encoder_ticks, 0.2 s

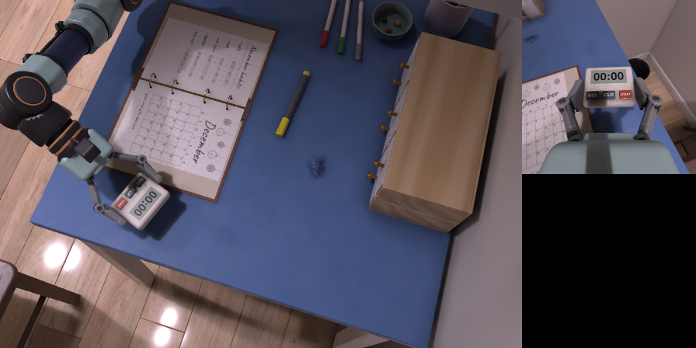R joints 91 -12 121 54 -87 116, 181 -323 65, 81 -27 -53, -32 -95 -1, 77. Torso joints 254. Base. Camera 454 -524 922, -10 33 -94, 95 30 0
3088,1910,3430,2668,1063,3364,77,254,0,0,2048

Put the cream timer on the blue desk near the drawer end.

3166,1892,3405,2674,1066,3311,68,254,0,0,2048
